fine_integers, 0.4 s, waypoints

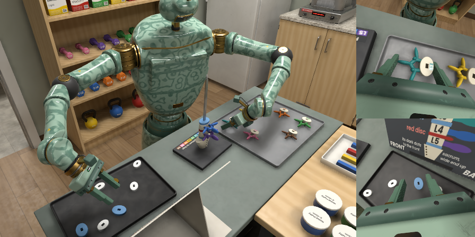R 658 -441 845, 37 57 -73, 85 -53 1, 51. L 419 151 770, -64 -22 -73, -33 95 0, 84. Base. Camera 1227 -463 1503, -75 32 -58, 40 91 -1
65798,-44121,84513,-23109,-12828,-9124,5124,41868,15096,76965,3987,-23679,1536,8382,0,0,0

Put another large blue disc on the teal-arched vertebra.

65812,-44099,84552,-23110,-12828,-9122,5124,41868,15096,82965,5281,-23745,2059,7383,6,11,0
